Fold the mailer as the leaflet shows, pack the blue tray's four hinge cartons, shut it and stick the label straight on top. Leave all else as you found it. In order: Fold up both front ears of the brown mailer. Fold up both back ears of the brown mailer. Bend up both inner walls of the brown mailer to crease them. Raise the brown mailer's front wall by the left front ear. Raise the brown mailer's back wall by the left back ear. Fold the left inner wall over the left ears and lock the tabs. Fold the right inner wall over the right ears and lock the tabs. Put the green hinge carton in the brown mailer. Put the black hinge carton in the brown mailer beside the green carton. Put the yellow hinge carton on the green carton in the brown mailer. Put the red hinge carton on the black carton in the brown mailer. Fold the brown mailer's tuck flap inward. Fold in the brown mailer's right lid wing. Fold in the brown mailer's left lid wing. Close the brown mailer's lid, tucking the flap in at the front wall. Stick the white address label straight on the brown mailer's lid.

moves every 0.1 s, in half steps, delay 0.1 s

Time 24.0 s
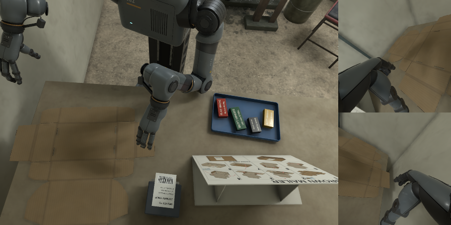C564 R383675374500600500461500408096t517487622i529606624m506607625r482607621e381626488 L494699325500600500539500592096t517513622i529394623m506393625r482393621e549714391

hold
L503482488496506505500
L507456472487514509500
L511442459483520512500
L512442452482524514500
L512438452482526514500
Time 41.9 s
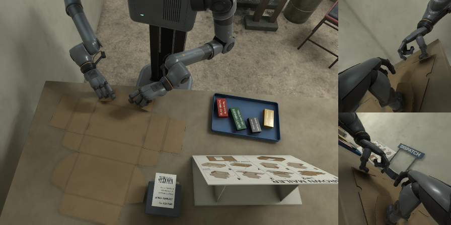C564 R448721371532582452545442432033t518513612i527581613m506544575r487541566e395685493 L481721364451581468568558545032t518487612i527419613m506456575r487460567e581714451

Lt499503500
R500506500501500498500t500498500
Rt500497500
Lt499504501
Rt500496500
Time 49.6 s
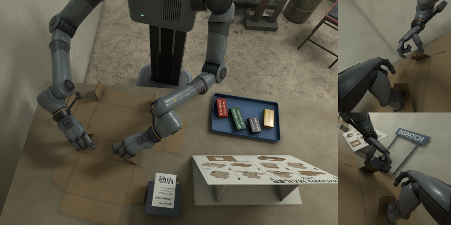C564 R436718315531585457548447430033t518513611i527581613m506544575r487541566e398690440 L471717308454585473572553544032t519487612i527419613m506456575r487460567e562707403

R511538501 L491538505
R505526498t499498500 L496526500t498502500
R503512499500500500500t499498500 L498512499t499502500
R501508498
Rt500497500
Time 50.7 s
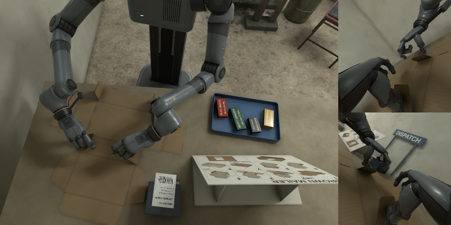C564 R432711316527589463553454429036t517510612i527581613m506544575r487541566e394684438 L474710307460588477577547544036t517491612i527419613m506456575r487460567e564703396

R429442532526484519500 L580442501516516472500t500498500
R419466550524484520500 L594468512514514471500
R416488564522486519500 L601488524512512475500
R418498569519488516500 L602498531510512478500e556488509
R422514574516490512500 L604516537509510482500
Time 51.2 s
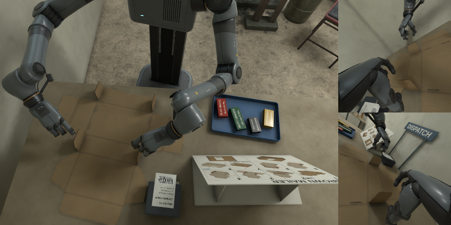C564 R411703330514598485568479430035t517511612i527581613m506544575r487541566e386671440 L499702312480598491590522537034t517489612i527419613m506456575r487460567e579694390

R426526575511492510500 L599526539509508486500
R432538576505496507500 L594540541506504492500
R438548574 L587550544503502495500
R452564563502500501500e492500554 L571564541
R466574548 L550574531
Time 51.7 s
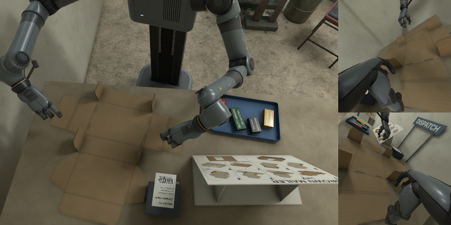C564 R394714350510599490571486431035t517511612i527581613m506544575r487541566e382669456 L523713323487599495593514534034t517489612i527419613m506456575r487460567e594698404

R483572525 L526574515
R497562507 L507562503
R501536498 L499536502
R501512498 L499514502
hold
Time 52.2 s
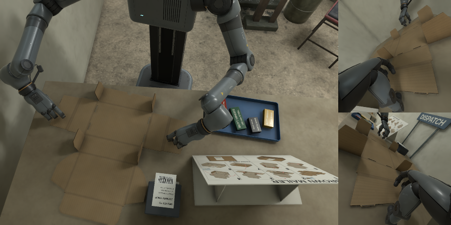C564 R392727353510599491571487431035t517511612i527581613m506544575r487541566e383673458 L526726325487599495593513534034t517489612i527419613m506456575r487460567e595701410

hold
R500500500
R502512501 L499510502
R502522501 L498520504
R502520501 L500520504
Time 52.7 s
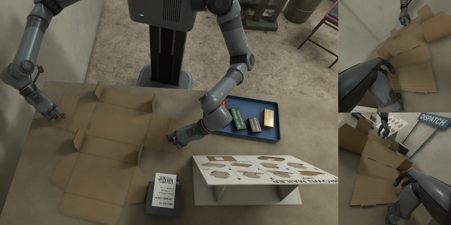C564 R392729353510599491571487431035t517511612i527581613m506544575r487541567e384674458 L526728325487599496593513534034t517489612i527419613m506456575r487460567e595701411

R502510501 L499510502
R502508501
R501506498 L498506499t501501501
hold
hold
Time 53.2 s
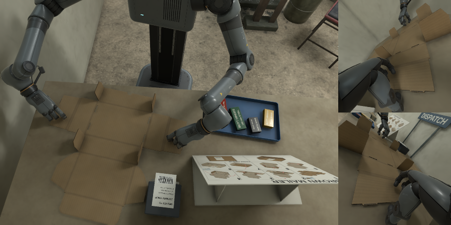C564 R392729353509599491571487431034t517512611i527581613m506544575r487541566e384674458 L526728326488599495593513534034t517488611i527419613m506456575r487460567e595701411

Lt501501501
Lt502501501
hold
R504504500501498498500 L496504500
R509502500502498501500 L491502500t502502502
R512502497 L488502503502500501500
R512502497 L486502502
R512502497 L485504504t501500501
R512502497 L487504505
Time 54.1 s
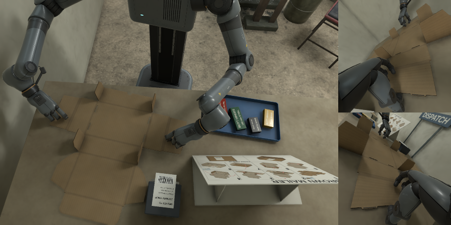C564 R394729353509599492572488431034t517511612i527581613m506544575r487541567e384674458 L524728326488599496593513534036t518490612i527419613m506456575r487460567e594701410

R512502497 L487504505t500499500
R514502498t501500500 L486504502t501498500
Rt502501500 L486504502
R496502498 L501502498500500500500t502496499
Rt504503499 L503504499t503495499
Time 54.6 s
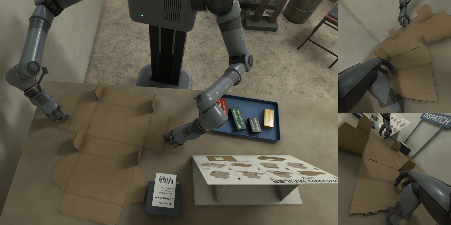C564 R396729353508599492572489432037t514509613i527581613m506544575r487541567e384674458 L523728326489599496593512534038t516492613i527419613m506456575r487460567e594701410

Rt504503499 Lt503495498
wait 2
R504502500
R504500500t502502499
R504492500499500497500 L495492502500498504500
R504484500t502503499 L495484502
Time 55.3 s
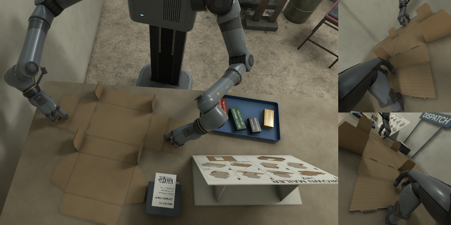C564 R395729353508599492572488432035t517511612i527581613m506544575r487541567e384674458 L524728326489599496593512534035t517489612i527419613m506456575r487460567e594701410

R507476499 L493476501
R510468498 L490468502t502497499
R513462495t503503499 L486462502
R518456495 L480454504499500502500t502496499
R524448496497500496500 L477446507498500504500
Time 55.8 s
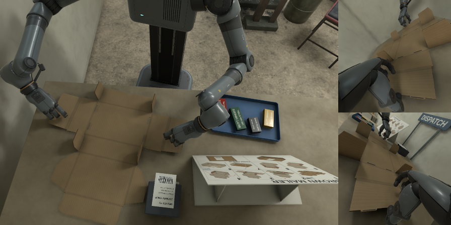C564 R396722353509599492572488432035t517511612i527581613m506544575r487541567e383672458 L523722326488599496593513535035t517489612i527419613m506456575r487460567e594700409

R529444494496500494500t503504498 L472444507499500506500
R534442494495502493500 L465442508498500508500
R539444492493502492500 L458442509497498512500
R546446491490500489500 L453444511495498515500
R554448490487500485500t501501500 L447448512493500519500
